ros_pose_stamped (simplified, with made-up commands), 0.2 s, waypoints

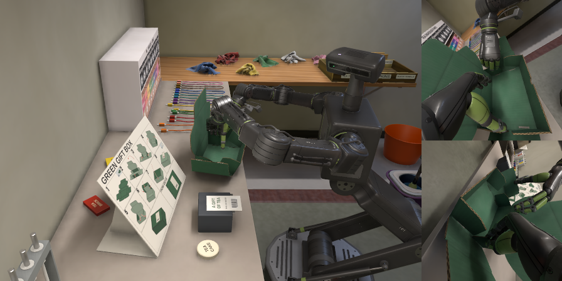R 528 -112 65, 49 -1 -87, 1 100 -1, 0, tips 15 40 125, 22 53 126, 3 53 126, -11 40 118, -28 49 110. L 501 51 128, 0 -1 -100, -35 94 -1, 96, tips 15 11 123, 21 -106 124, 4 -105 125, -13 -103 122, -28 -104 103. Base. Camera 295 1264 804, 17 -86 -49, -98 -21 2
right_pose: {position: {x: 0.5278, y: -0.1122, z: 0.0647}, orientation: {x: 0.002, y: 0.967, z: -0.004, w: 0.253}}
right_gripper: {position: 0.0000}
right_thumb: {thumb_x: 0.0153, thumb_y: 0.0397, thumb_z: 0.1247}
right_index: {index_x: 0.0218, index_y: 0.0526, index_z: 0.1261}
right_middle: {middle_x: 0.0029, middle_y: 0.0532, middle_z: 0.1258}
right_ring: {ring_x: -0.0109, ring_y: 0.0398, ring_z: 0.1176}
right_little: {little_x: -0.0277, little_y: 0.0489, little_z: 0.1096}
left_pose: {position: {x: 0.5011, y: 0.0507, z: 0.1283}, orientation: {x: 0.178, y: -0.984, z: 0.007, w: 0.001}}
left_gripper: {position: 0.0960}
left_thumb: {thumb_x: 0.0149, thumb_y: 0.0110, thumb_z: 0.1228}
left_index: {index_x: 0.0211, index_y: -0.1057, index_z: 0.1238}
left_middle: {middle_x: 0.0041, middle_y: -0.1053, middle_z: 0.1252}
left_ring: {ring_x: -0.0126, ring_y: -0.1028, ring_z: 0.1216}
left_little: {little_x: -0.0283, little_y: -0.1035, little_z: 0.1026}
base: {forward: 0.0000, left: 0.0000, turn_left: 0.000}

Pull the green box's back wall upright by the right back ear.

right_pose: {position: {x: 0.5277, y: -0.1128, z: 0.0543}, orientation: {x: 0.001, y: 0.971, z: -0.007, w: 0.238}}
right_thumb: {thumb_x: 0.0163, thumb_y: 0.0567, thumb_z: 0.1177}
right_index: {index_x: 0.0198, index_y: 0.0416, index_z: 0.1211}
right_middle: {middle_x: 0.0049, middle_y: 0.0442, middle_z: 0.1208}
right_ring: {ring_x: -0.0139, ring_y: 0.0547, ring_z: 0.1246}
right_little: {little_x: -0.0276, little_y: 0.0488, little_z: 0.1096}
left_pose: {position: {x: 0.4968, y: 0.0693, z: 0.1475}, orientation: {x: 0.255, y: -0.967, z: 0.022, w: 0.007}}
left_thumb: {thumb_x: 0.0149, thumb_y: 0.0124, thumb_z: 0.1234}
left_index: {index_x: 0.0211, index_y: -0.1057, index_z: 0.1245}
left_middle: {middle_x: 0.0042, middle_y: -0.1055, middle_z: 0.1250}
left_ring: {ring_x: -0.0126, ring_y: -0.1072, ring_z: 0.1217}
left_little: {little_x: -0.0284, little_y: -0.1042, little_z: 0.1022}
base: {forward: 0.0001, left: -0.0001, turn_left: 0.000}
